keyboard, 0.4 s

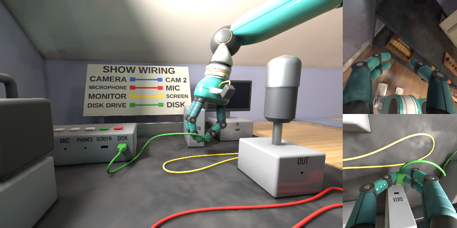R 78 105 386, -21 98 0, -95 -21 -22, 9, tips 0 -14 144, 12 11 146, -12 13 146. L -272 390 -39, -7 72 70, 73 -44 52, 40, tips 0 29 145, 12 -28 146, -12 -28 146. Base. Camera 937, 0 12 99, 100 0 0

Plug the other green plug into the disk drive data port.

R> d1 f2 w9 q2 x9 L> x1
